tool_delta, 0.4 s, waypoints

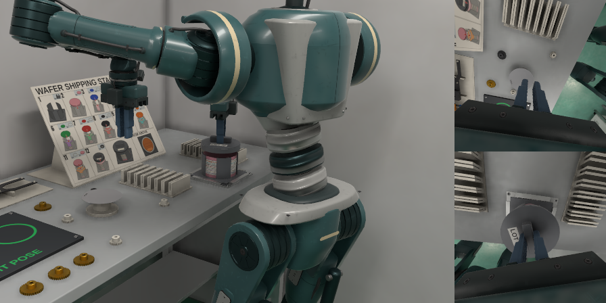R -3 414 1511, 1 100 1, 18 -1 98, 15. L -241 340 1264, 0 100 -1, 87 -1 -49, 12. Base. Camera 533, 1 29 96, 100 -4 0

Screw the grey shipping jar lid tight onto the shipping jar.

R500499502500500500485 L500500500 B500500500
